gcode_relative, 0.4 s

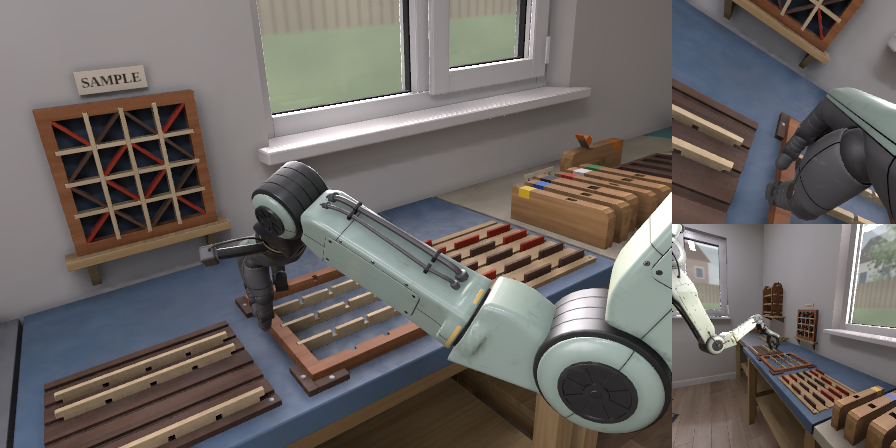R 687 -162 62, 10 -2 -99, 68 -73 9, 6, tips 19 38 149, 21 74 150, 8 52 90, -14 48 79. Base. Camera 318 378 449, 36 -86 -37, -93 -36 -9

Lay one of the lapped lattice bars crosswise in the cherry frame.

G91 G1 X70.6 Y51.8 Z-0.9 A-0.8 B0.0 C0.4 S5.6
